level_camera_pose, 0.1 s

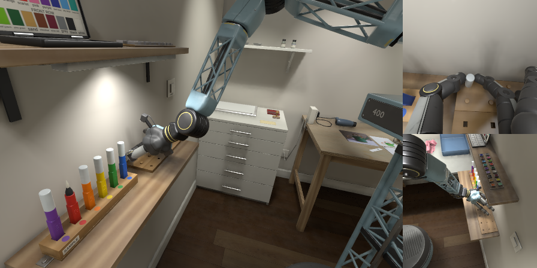R -229 390 670, -79 56 26, 27 -6 96, 16, tips 0 -20 176, 30 119 162, 0 19 178, -30 117 163. Base. Camera 443, 3 41 91, 100 -7 0
R443597418421556526527494596016t500500500i500500500m500500500r500500500 B500500500

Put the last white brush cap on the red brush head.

R443595418421556526527494596002t500502499i500497502m500497499r500500499
